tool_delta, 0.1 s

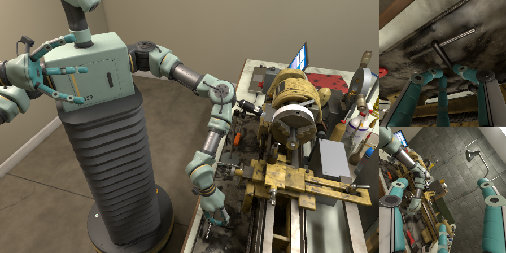R -285 298 584, 97 7 22, 23 -44 -87, 142, tips 0 -82 147, 71 41 147, -71 41 147. L 110 876 505, 35 90 -24, 29 14 95, 17, tips 0 32 147, 7 -4 147, -8 -4 147. Camera 930, -1 64 77, 100 1 0

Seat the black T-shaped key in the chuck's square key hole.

R500500500 L510501520500500500499t500500500i500500500m501501500
